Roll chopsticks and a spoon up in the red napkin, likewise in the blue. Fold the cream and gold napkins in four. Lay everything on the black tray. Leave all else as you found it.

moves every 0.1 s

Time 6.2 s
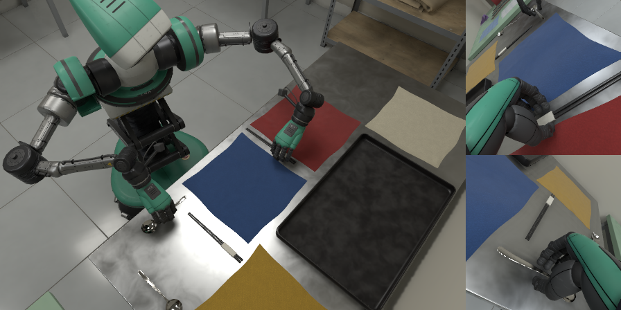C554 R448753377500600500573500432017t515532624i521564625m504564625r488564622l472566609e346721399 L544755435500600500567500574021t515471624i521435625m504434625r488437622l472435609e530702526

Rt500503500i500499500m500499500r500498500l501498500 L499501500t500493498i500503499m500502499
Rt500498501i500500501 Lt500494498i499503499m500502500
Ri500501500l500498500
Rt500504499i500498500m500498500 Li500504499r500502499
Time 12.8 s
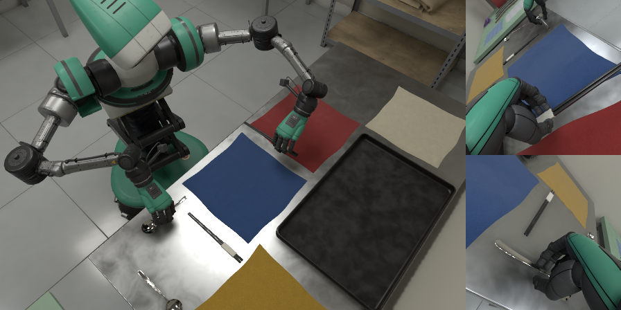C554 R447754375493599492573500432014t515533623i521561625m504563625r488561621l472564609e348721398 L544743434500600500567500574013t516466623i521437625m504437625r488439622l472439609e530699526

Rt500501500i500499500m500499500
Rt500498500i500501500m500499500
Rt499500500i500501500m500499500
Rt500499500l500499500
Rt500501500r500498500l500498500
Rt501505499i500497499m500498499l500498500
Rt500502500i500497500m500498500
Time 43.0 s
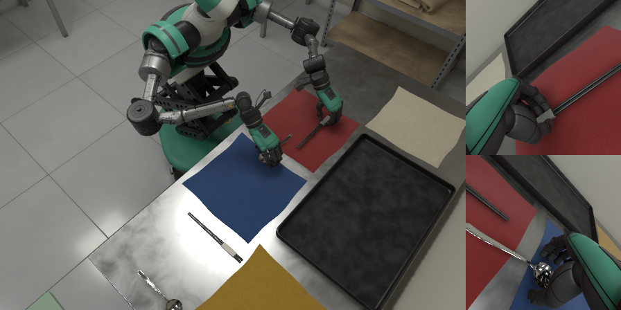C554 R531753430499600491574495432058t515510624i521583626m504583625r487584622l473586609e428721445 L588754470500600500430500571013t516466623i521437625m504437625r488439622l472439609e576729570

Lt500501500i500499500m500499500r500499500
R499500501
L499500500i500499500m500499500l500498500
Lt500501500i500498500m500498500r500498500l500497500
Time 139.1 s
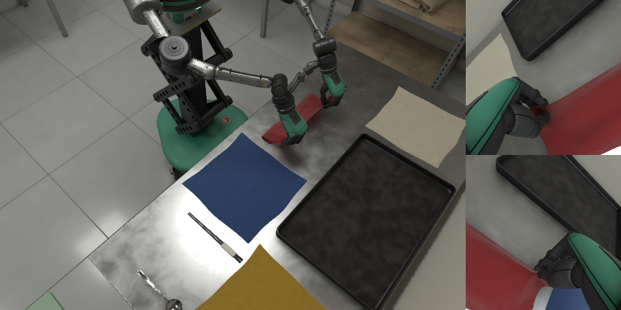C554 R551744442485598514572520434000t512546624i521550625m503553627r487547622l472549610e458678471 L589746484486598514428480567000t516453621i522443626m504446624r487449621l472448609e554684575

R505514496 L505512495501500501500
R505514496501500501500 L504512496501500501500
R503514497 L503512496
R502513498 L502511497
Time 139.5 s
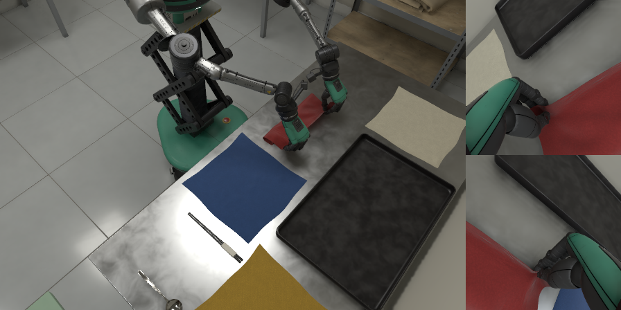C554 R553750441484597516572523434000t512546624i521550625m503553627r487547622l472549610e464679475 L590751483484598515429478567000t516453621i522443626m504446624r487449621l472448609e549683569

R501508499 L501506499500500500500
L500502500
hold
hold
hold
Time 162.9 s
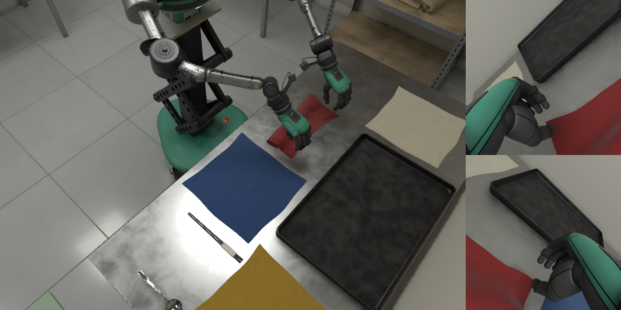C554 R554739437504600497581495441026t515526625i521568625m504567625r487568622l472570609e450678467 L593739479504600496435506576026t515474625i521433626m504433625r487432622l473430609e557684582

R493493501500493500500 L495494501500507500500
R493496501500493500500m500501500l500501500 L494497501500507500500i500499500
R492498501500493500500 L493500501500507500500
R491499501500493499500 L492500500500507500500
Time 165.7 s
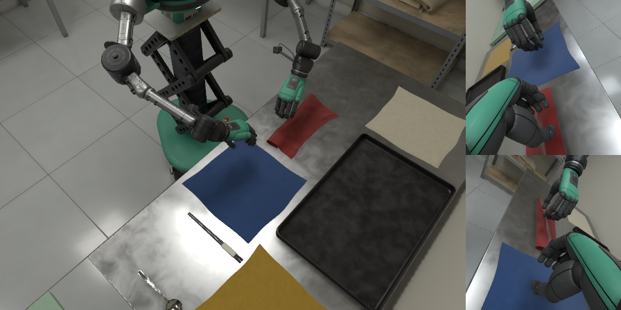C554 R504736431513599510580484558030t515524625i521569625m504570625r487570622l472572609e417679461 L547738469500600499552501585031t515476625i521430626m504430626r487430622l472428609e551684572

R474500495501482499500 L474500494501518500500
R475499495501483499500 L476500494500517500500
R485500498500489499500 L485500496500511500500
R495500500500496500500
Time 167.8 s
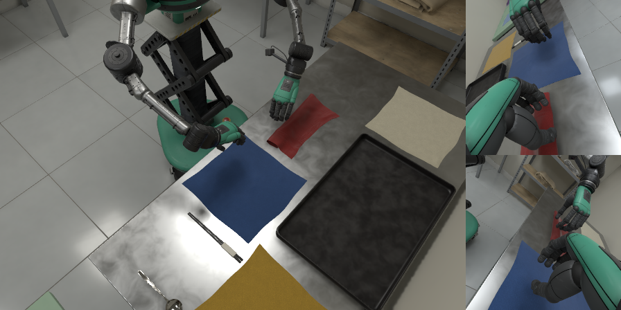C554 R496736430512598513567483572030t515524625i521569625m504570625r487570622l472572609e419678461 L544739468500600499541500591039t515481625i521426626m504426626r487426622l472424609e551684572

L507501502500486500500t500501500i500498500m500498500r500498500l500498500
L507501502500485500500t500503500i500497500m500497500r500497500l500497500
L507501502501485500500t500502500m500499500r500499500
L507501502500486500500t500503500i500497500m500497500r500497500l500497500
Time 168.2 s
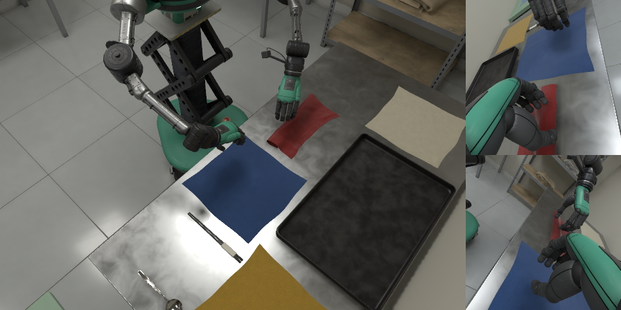C554 R496736430512598513567483572030t515524625i521569625m504570625r487570622l472572609e419678461 L547740469501600500520500598045t515483625i521423626m504423626r487423622l472421609e553684575

L507501502500486500500i500499500m500498500r500498500
L507502502500486500500t500503500i500497500m500497500r500497500l500497500
L506501501500486500500i500498500l500499500
L507501502500486500500t500503500i500497500m500497500r500497500l500497500
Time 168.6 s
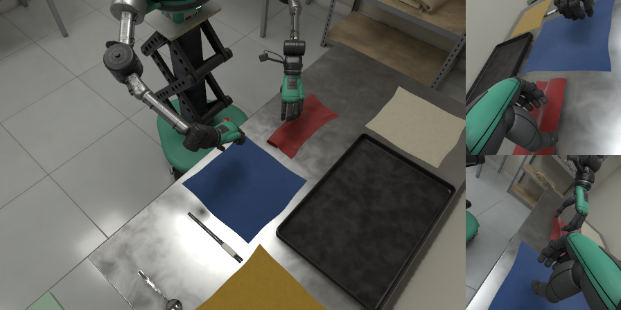C554 R496736430512598513567483572030t515524625i521569625m504570625r487570622l472572609e419678461 L550740470501600500499500600051t515486625i521420626m504420626r487420622l472418609e554685578

L507501502500486500500m500498500r500498500l500498500
L507501502500486500500t500503500i500497500m500497500r500497500l500497500
L507501502501486500500
L508501502501486500500t500503500i500497500m500497500r500497500l501498500e501498500
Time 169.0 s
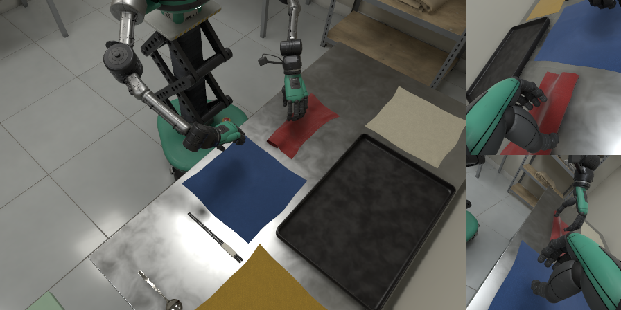C554 R496736430512598513567483572030t515524625i521569625m504570625r487570622l472572609e419678461 L553741471501600500478500598057t515489625i521417626m504417626r487417622l472414609e554686579

L507501502500486500500l501498500
L507501502500486500500t500503500i500497500m500497500r500497500l500498500
L506501502500486500500t500503500l500498500
L507501501500486500500t501503500i500497500m500498500r500497500l500498500
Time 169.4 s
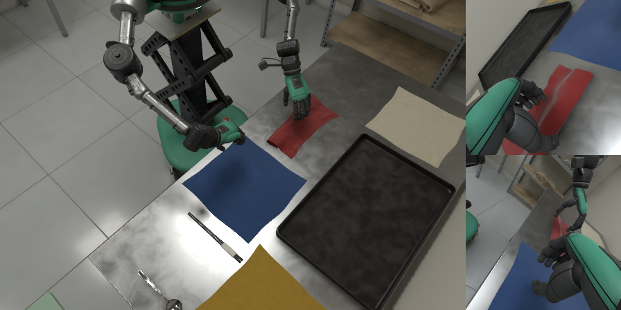C554 R496736430512598513567483572030t515524625i521569625m504570625r487570622l472572609e419678461 L556742471501600500460500592062t514492625i522414626m504414626r487414622l472411609e554686579

L507501501500486500500t501503500i499497500m500497500r500497500l500498499
L507501502500485500500l500498499
L507501502500486500500t500503500i500497500m500497500r500497500l500497499
L507501502501486500500
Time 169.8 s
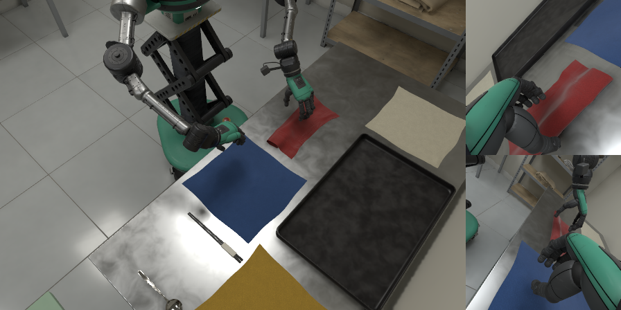C554 R496736430512598513567483572030t515524625i521569625m504570625r487570622l472572609e419678461 L559742472501600500439500580070t515495625i521410626m504411626r487410622l473410609e553687577

L507501502501486500500t500503500i500497500m500497500r500497500l499495498
L507501502500486500500l500497499
L506501501500487500500
L504501501500492500500
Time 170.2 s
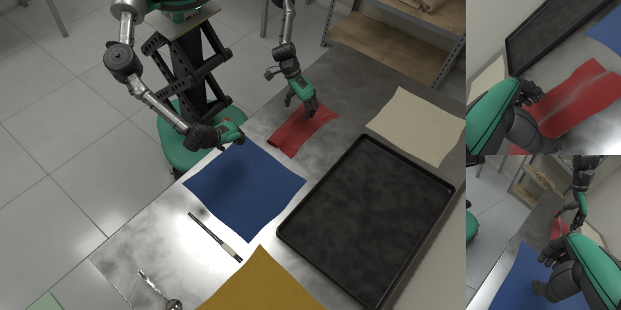C554 R496736430512598513567483572030t515524625i521569625m504570625r487570622l472572609e419678461 L562743473500600500425500566074t515497625i521408626m504408626r487408622l473407608e551688575

hold
hold
hold
L500505500e500498499
L500512500
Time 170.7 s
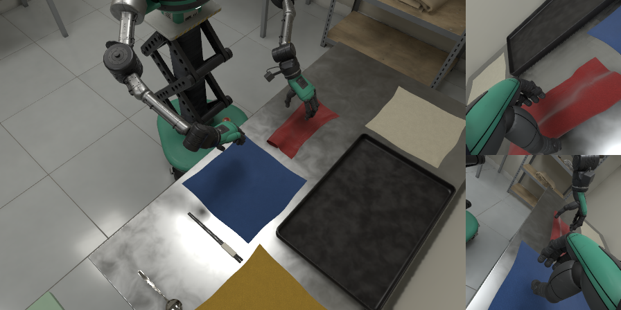C554 R496736430512598513567483572030t515524625i521569625m504570625r487570622l472572609e419678461 L562744473501600500424500566074t515498625i521408626m504408626r487408622l472406608e550688574

L500515500
L499515499
L500513500
L500512500
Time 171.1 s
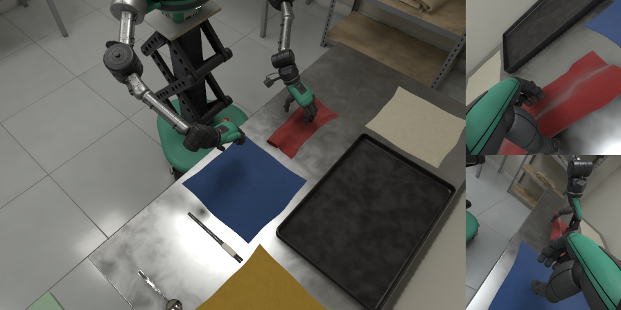C554 R496736430512598513567483572030t515524625i521569625m504570625r487570622l472572609e419678461 L562750473501600500425500566074t515498625i521408626m504408626r487408622l472406608e549690574

L500511500
L500509500
L500506500
L500504500
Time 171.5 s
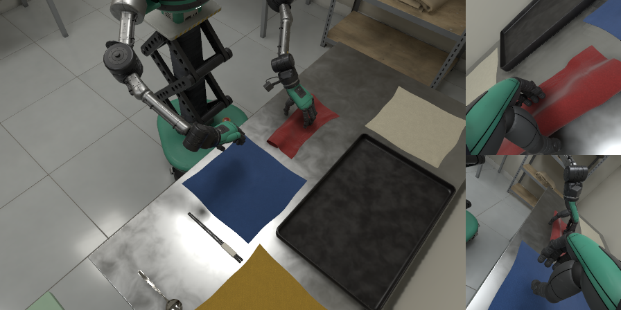C554 R496736430512598513567483572030t515524625i521569625m504570625r487570622l472572609e419678461 L562754473501600500425500566074t515498625i521408626m504408626r487408622l472406608e547691574

L500502500
hold
hold
Li500499500r501503500l500503501
L501499499t500496500i500501500m500501500r501505500l500504502
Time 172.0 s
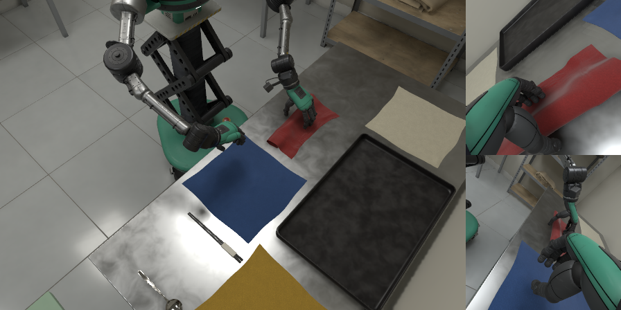C554 R496736430512598513567483572030t515524625i521569625m504570625r487570622l472572609e419678461 L562755473501600500425500566074t515497625i521408626m504408626r488409622l473408608e547691573

Lt500499500m500502500r500501500l500501500
Li500499500m500501500r500502500l500502501
Lt500494500i500503500m500502500r500503500l500501500
Lt500501500i500499500m501500500r500500499l500498499
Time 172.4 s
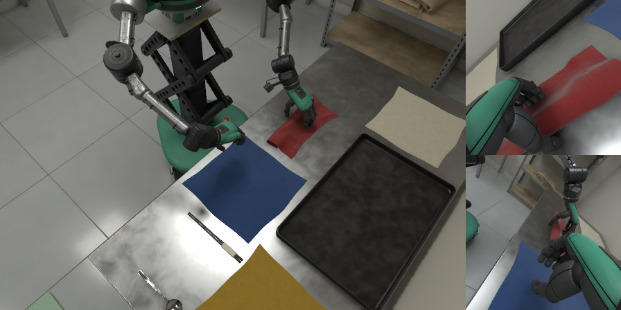C554 R496736430512598513567483572030t515524625i521569625m504570625r487570622l472572609e419678461 L563754472501600500425500566068t515493625i521410626m504410626r488413622l473412609e547691573

Lt500496500i500502500m500502500r500498500l500497499
Lt500502500m500501500l500499500
Lt500499500i500503500m500503500r500502500l500502501
L500500500i500503500
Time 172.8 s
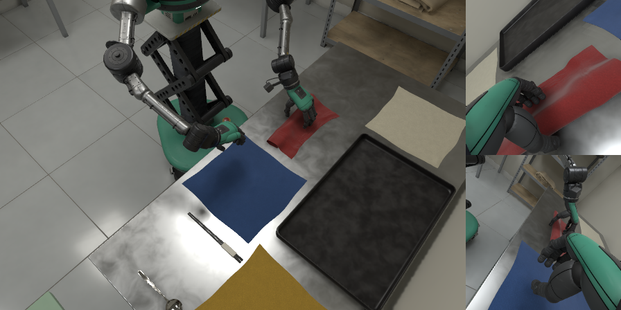C554 R496736430512598513567483572030t515524625i521569625m504570625r487570622l472572609e419678461 L563755472501600500425500566067t515494625i521411626m504412626r488412622l473411609e547691573

L501500499t500497500i500503500m500505500r500505500l500504500
L501500499i500503500
L501500499t500497500i500503500m500505500r500505500l500503500
L501500499t500497500i500503500l500502500
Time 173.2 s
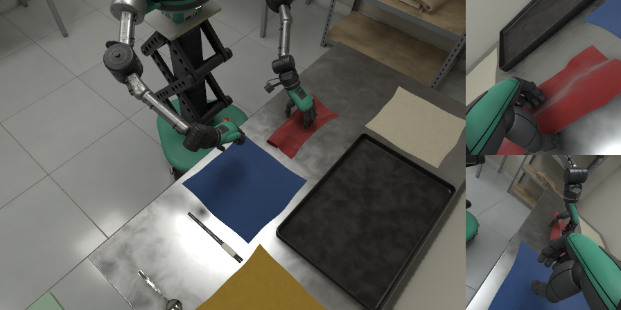C554 R496736430512598513567483572030t515524625i521569625m504570625r487570622l472572609e419678461 L563755472501600500425500566059t515491625i521415626m504418626r488417622l473415609e547691573

L501499499i500503500m500505500r500505500l500505500
L502499499t500497500i500504500
L502500499t500497500i500504500m500505500r500505500l500504500
L501500499t500496500i500504500l500503500
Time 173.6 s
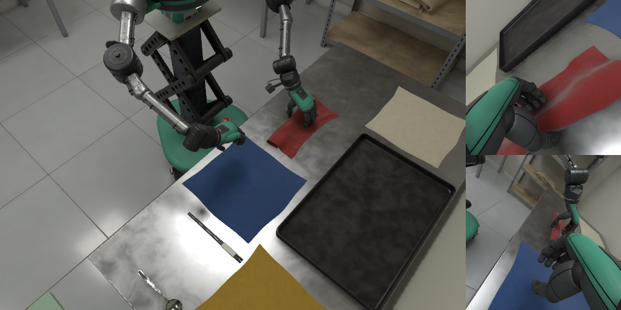C554 R496736430512598513567483572030t515524625i521569625m504570625r487570622l472572609e419678461 L564755472501600500425500566051t515487625i521420626m504423626r488423622l473421609e547691572

L501500499t500496500i500505500m500505500r500505500l500504500
L501499498t500496500i500505500l500504500
Lt500495500i500506500
Lt500495500
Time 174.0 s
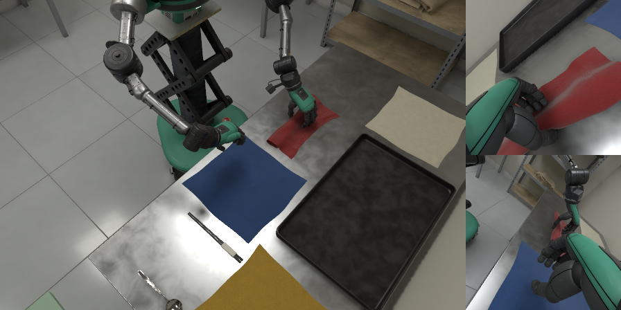C554 R496736430512598513567483572030t515524625i521569625m504570625r487570622l472572609e419678461 L564755471501600500425500566040t515482625i521426626m504427626r488427622l473425609e546691572

Lt500495499i500503499m500503499r500505500l500505500
Lt500489498i500506499m500506499r500508500l500507500
L501500500t501485497i500508499m500507499l500507500
Li500507499r500504500
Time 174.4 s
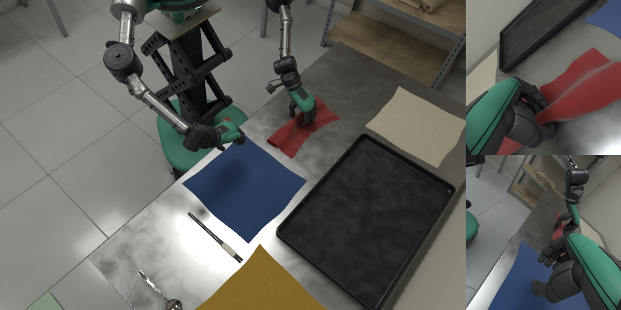C554 R496736430512598513567483572030t515524625i521569625m504570625r487570622l472572609e419678461 L565755471501600500425501566022t516470623i521434625m504433625r488434622l473432609e546691571

Lt500491498i500506499m500505499r500504500l500504500
Lt500494499i500505499m500505499r500504500l500504500
Lt500495499i500505499r500504500l500504500
Lt500495499i500505499m500504500r500503500l500503500
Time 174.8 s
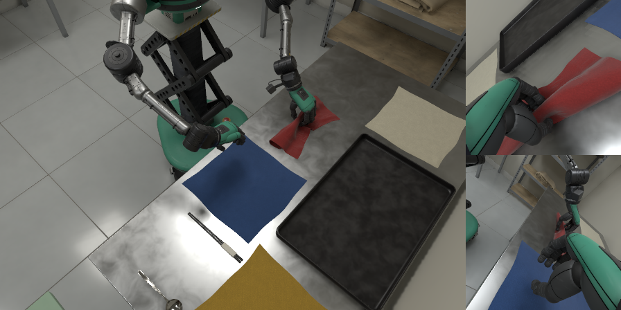C554 R496736430512598513567483572030t515524625i521569625m504570625r487570622l472572609e419678461 L565755471501600500425501566011t516464622i521438624m504438624r488438622l472437609e546691571

Lt500495499m500503500r500503500l500503500
Li500504500m500503500r500503500l500503500
Lt500497500r500503500l500503500
Lt500501500i500501500r500503500
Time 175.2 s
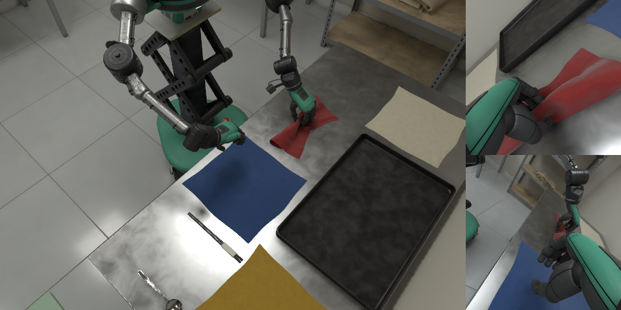C554 R496736430512598513567483572030t515524625i521569625m504570625r487570622l472572609e419678461 L565755471501600500425500566008t516463622i521441624m504441624r488441622l472441609e546691571

Lt499502501m500501501r500503500l500502500
Li500501500l500502500
Lm500501500r500502499
Lt500498500m500502500r500502499
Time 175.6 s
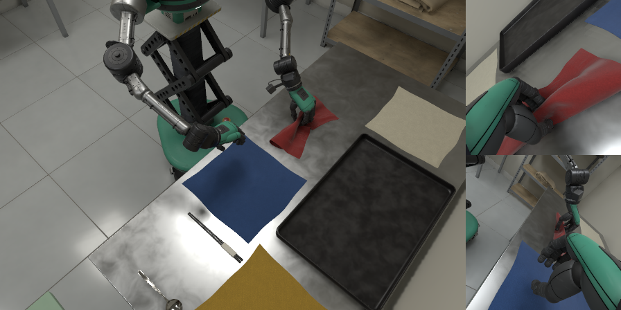C554 R496736430512598513567483572030t515524625i521569625m504570625r487570622l472572609e419678461 L565755471501600500425501566010t515466623i521441624m504441625r488443622l472443609e546691571

Lt500497500i500502500r500502500l500501500
Lt500496499r500502500
Lt500495499i500503500m500502500r500502500l500502500
Lt500493498i500504499m500503499r500503500
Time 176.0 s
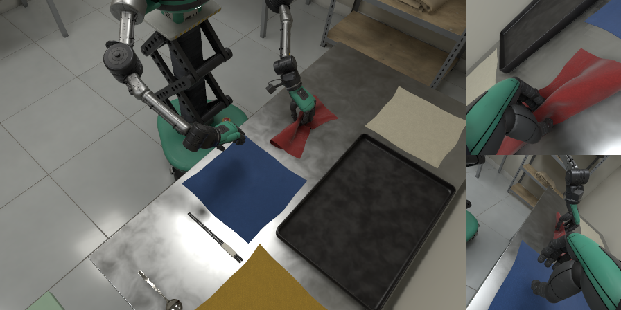C554 R496736430512598513567483572030t515524625i521569625m504570625r487570622l472572609e419678461 L565754471501600500425501566008t515465623i521442625m504443625r487445622l472444609e546691571

Lm500503499
Lt501491498i500505499m500504499l500501500
Lt501490497i500506498r500502499
Lt501489497i500507498m500504499r500502499l500501500
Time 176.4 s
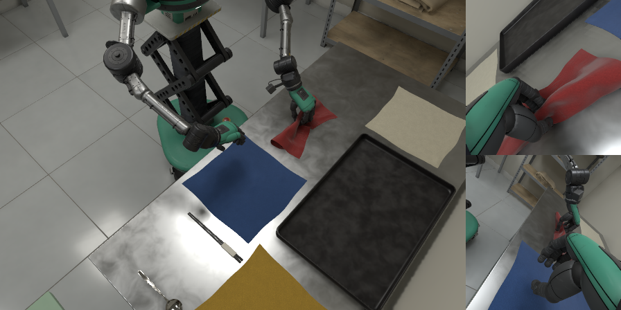C554 R496736430512598513567483572030t515524625i521569625m504570625r487570622l472572609e419678461 L565754471501600500425501566003t516463623i521444625m504444625r487447622l472445609e546691571

Lt500489497r500503499l501502500
Lm500504498
Lt500489496i499507498
Lm501505499r500503500l500501500
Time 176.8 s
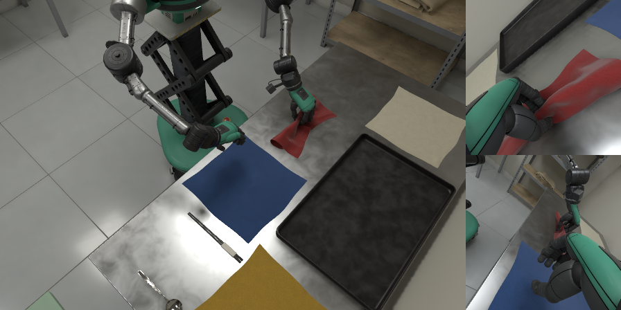C554 R496736430512598513567483572030t515524625i521569625m504570625r487570622l472572609e419678461 L565754471501600500425501566003t516462623i521444625m504445625r487447622l473447609e546691571

hold
hold
Lt500488496m500504498l500501500
Li500507497
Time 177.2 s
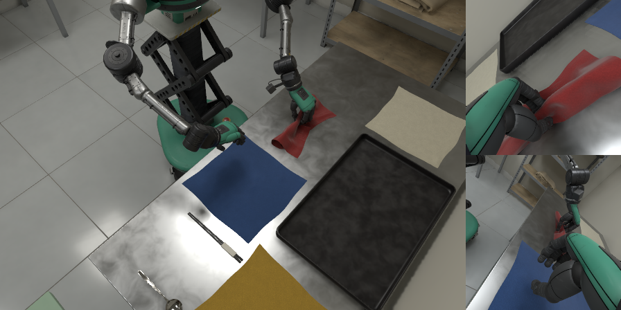C554 R496736430512598513567483572030t515524625i521569625m504570625r487570622l472572609e419678461 L565754471501600500425501566002t516462623i520444625m504446625r487449622l472448610e546691571

L500500500
L499496501501499501500
L498492502i500507498
L497490502501500502500
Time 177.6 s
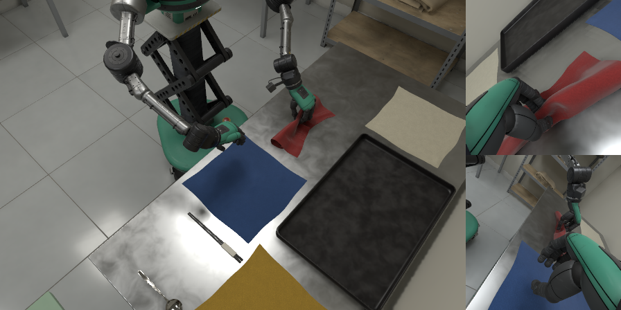C554 R496736430512598513567483572030t515524625i521569625m504570625r487570622l472572609e419678461 L564752471500600501424499565001t517461623i521444625m504447625r487449622l472449609e547690572

L497490503502501502500
L497489503502501502500
L496489504502500502500r501502499
L495490505502500503500
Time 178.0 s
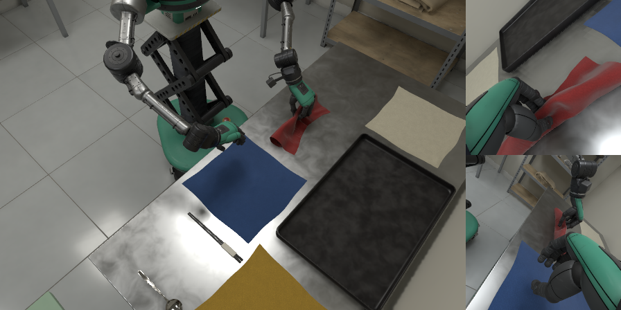C554 R496736430512598513567483572030t515524625i521569625m504570625r487570622l472572609e419678461 L562748473496600504425494565001t517461623i521444625m504447625r487450622l472449609e548689572

L494490506502500503500
L493490507503500503500e506495502
L491490508503500504500e506494503
L491490510504500504500
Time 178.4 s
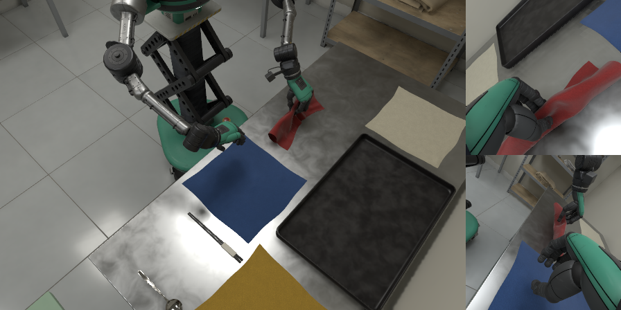C554 R496736430512598513567483572030t515524625i521569625m504570625r487570622l472572609e419678461 L559744476491599508425488565001t517461623i521444625m504447625r488450622l472449609e550687574

L490489511504500504500
L487491512504500505500
L487491513504500505500
L487491513505500505500r500501500
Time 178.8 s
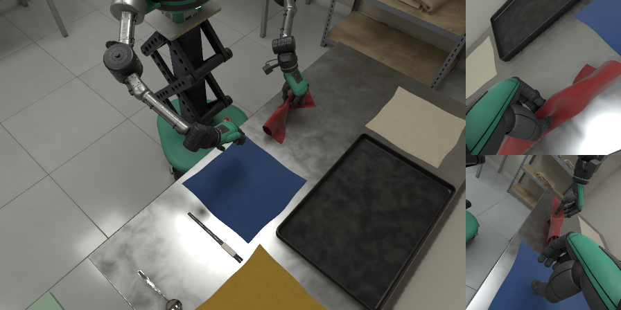C554 R496736430512598513567483572030t515524625i521569625m504570625r487570622l472572609e419678461 L553740482484598514426479564001t517461623i521444625m504447625r488450622l472449609e552687576

L488492511505501505500
L493495506
hold
hold
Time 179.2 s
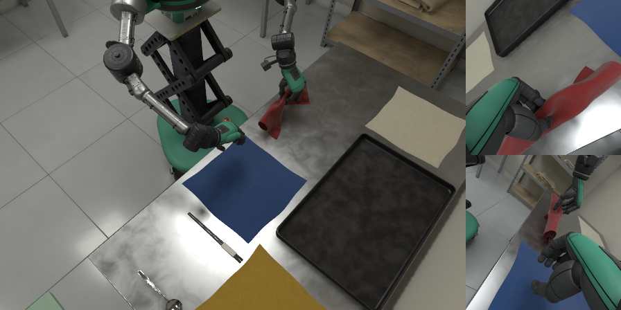C554 R496736430512598513567483572030t515524625i521569625m504570625r487570622l472572609e419678461 L550738484481597517427474563001t517461623i521444625m504447625r487450622l472449609e552687576

hold
hold
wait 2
L498495502500500501500
L496491504501500501500
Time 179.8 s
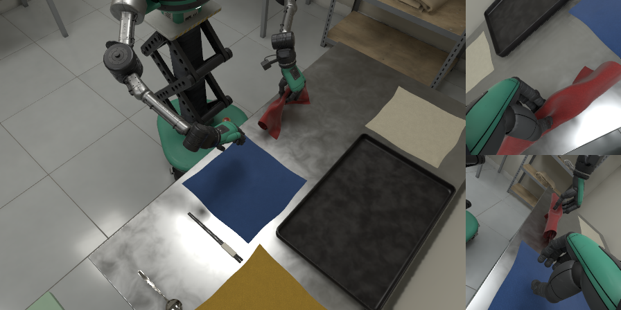C554 R496736430512598513567483572030t515524625i521569625m504570625r487570622l472572609e419678461 L550737484480596518427474563001t517461623i521444625m504447625r487450622l472449609e553686576

L496489505501500501500
L496489504501500502500
L496490504
L497490504502500501500
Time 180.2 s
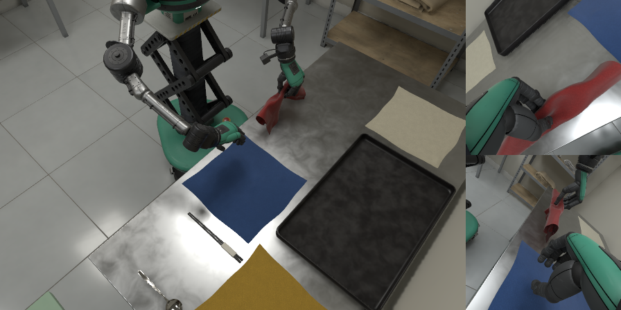C554 R496736430512598513567483572030t515524625i521569625m504570625r487570622l472572609e419678461 L548733486479596519428471563001t517461623i521444625m504447625r487450622l472449609e553685577

L496490504502500501500
L496490504501500502500
L498493503
hold
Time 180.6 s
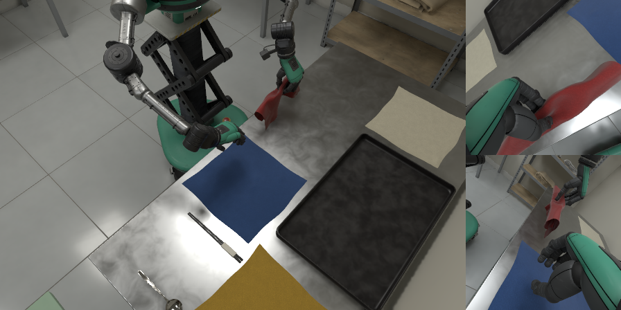C554 R496736430512598513567483572030t515524625i521569625m504570625r487570622l472572609e419678461 L547730487477595520428469562001t517461623i521444625m504447625r487450622l472449609e554684577

hold
hold
hold
hold
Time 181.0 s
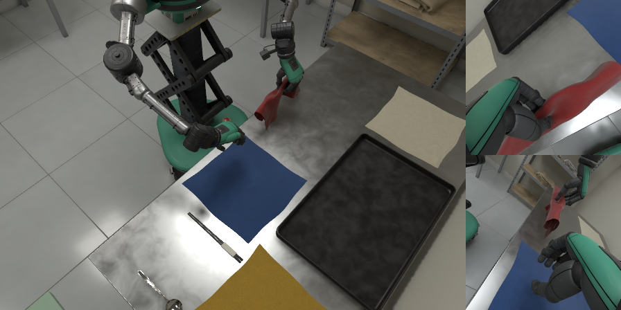C554 R496736430512598513567483572030t515524625i521569625m504570625r487570622l472572609e419678461 L547730487477595520428469562001t517461623i521444625m504447625r487450622l472449609e554684577

hold
hold
hold
L500500500
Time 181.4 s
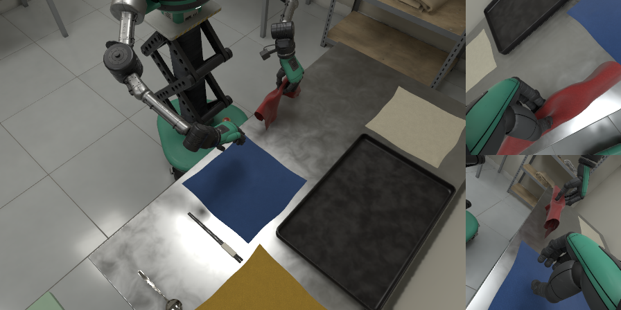C554 R496736430512598513567483572030t515524625i521569625m504570625r487570622l472572609e419678461 L547730487477595520428469562001t517461623i521444625m504447625r487450622l472449609e554684577

L501503498
L503506496
L505507495
L506507495
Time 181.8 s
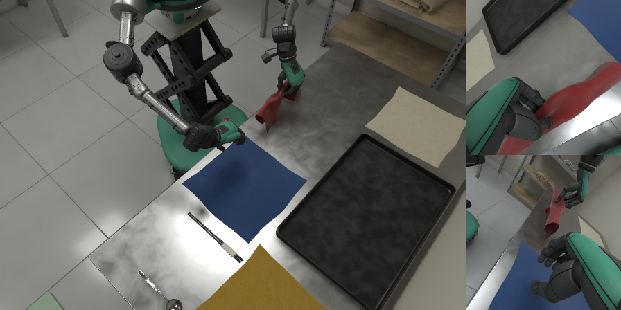C554 R496736430512598513567483572030t515524625i521569625m504570625r487570622l472572609e419678461 L548732486477595521428469562001t517461623i521444625m504447625r487450622l472449609e553685576

L506507495
L506507494
L507507493
L508507493499500499500
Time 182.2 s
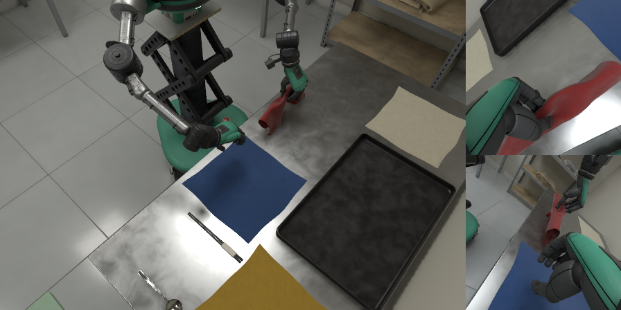C554 R496736430512598513567483572030t515524625i521569625m504570625r487570622l472572609e419678461 L551736483477595521428469562001t517461623i521444625m504447625r487450622l472449609e552685574

L509507492
L509507491499500499500
L509507491
L510508491499499499500
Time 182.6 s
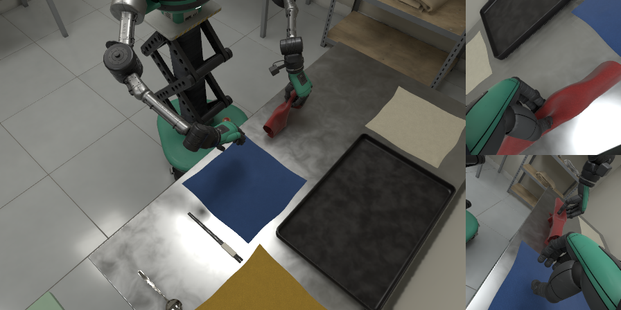C554 R496736430512598513567483572030t515524625i521569625m504570625r487570622l472572609e419678461 L555739479478596520428470563001t517461623i521444625m504447625r487450622l472449609e550685571

L510508491498499499500
L509507491498500498500
L508507491
L508507492499500498500
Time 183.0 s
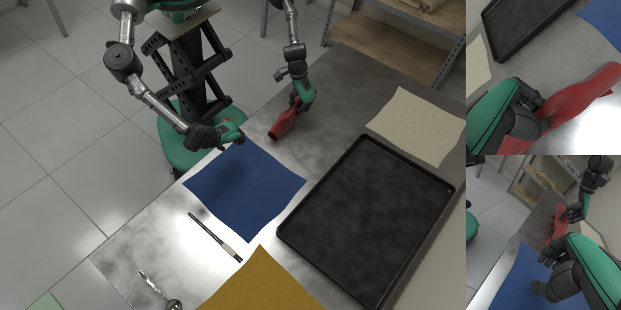C554 R496736430512598513567483572030t515524625i521569625m504570625r487570622l472572609e419678461 L560743475480596518427473563001t517461623i521444625m504447625r487450622l472449609e547685568

L508508493498500498500
L508508493498500498500
L508508493498500498500
L507507492498500498500
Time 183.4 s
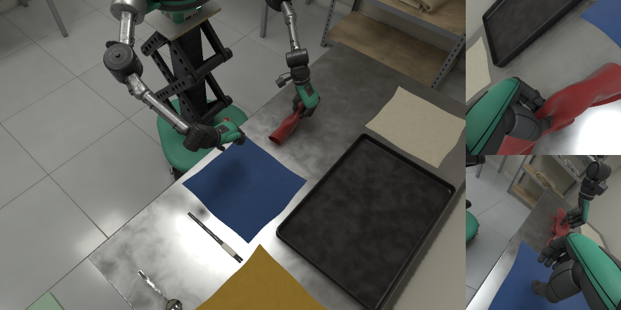C554 R496736430512598513567483572030t515524625i521569625m504570625r487570622l472572609e419678461 L563746472483597516427477564001t517461623i521444625m504447625r487450622l472449609e545685565

L507508493498500498500
L507508493497500497500
L507508494497500497500
L507507494498499498500
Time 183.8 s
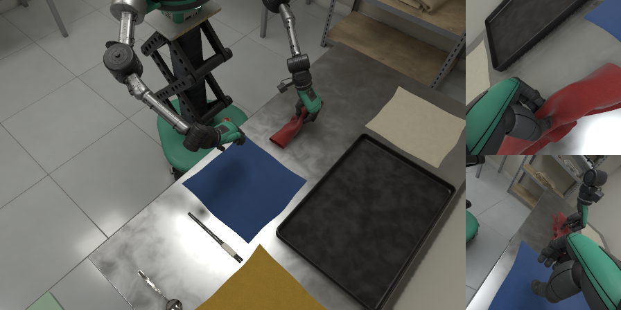C554 R496736430512598513567483572030t515524625i521569625m504570625r487570622l472572609e419678461 L567750469486598513426481564001t517461623i521444625m504447625r487450622l472449609e542685563

L504504496
L501500499499500499500
L500499500
hold
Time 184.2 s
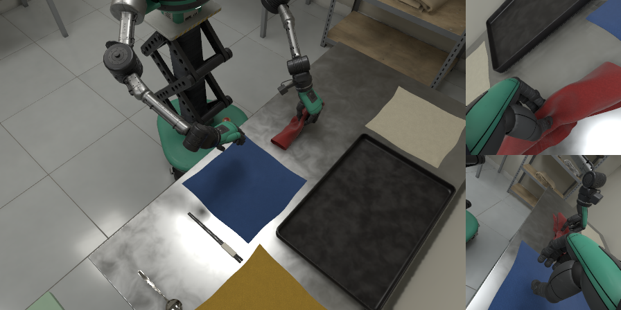C554 R496736430512598513567483572030t515524625i521569625m504570625r487570622l472572609e419678461 L567751468487599512425483564001t517461623i521444625m504447625r487450622l472449609e541685562

hold
hold
hold
hold
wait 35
